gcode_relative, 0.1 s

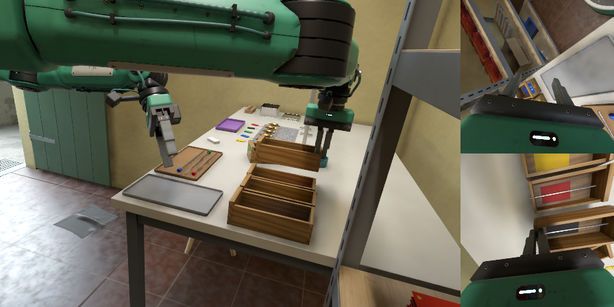R 652 -616 108, -1 0 -100, -10 100 0, 6. L 390 -328 116, -39 -56 -73, 56 49 -67, 66. Camera -102 -657 358, 87 34 -36, 39 -92 9

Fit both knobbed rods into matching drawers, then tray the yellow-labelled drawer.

T1 G91 G1 X0.0 Y-0.2 Z-10.5 A0.0 B0.0 C0.0 S0.0
